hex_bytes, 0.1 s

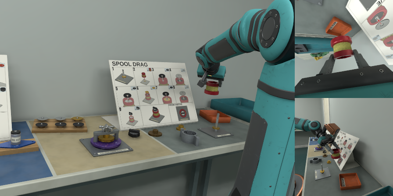R 315 174 1212, 32 59 74, -91 -1 41, 57. Camera 376, 2 22 98, 100 -10 0

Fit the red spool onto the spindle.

8877617968F08148BB918
